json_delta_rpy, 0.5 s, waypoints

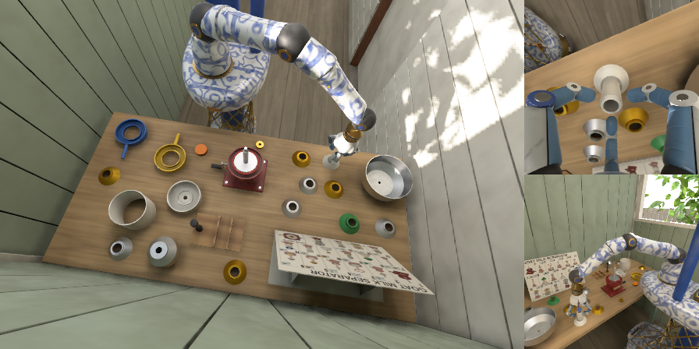R 286 561 70, 0 0 -100, 77 64 0, 48, tips 0 -32 132, 27 16 132, -27 16 133. Base. Camera 800 271 942, -39 0 -92, -16 99 6

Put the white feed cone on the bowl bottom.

{"arm": {"position": {"x": 0.0, "y": 0.1, "z": -10.2}, "rotation": {"roll": 0.1, "pitch": -0.1, "yaw": 0.0}, "grip": 0.29, "thumb": {"thumb_x": 0.0, "thumb_y": 5.0, "thumb_z": 0.0}, "index": {"index_x": -5.0, "index_y": -3.0, "index_z": 0.0}, "middle": {"middle_x": 5.0, "middle_y": -3.0, "middle_z": 0.0}}}
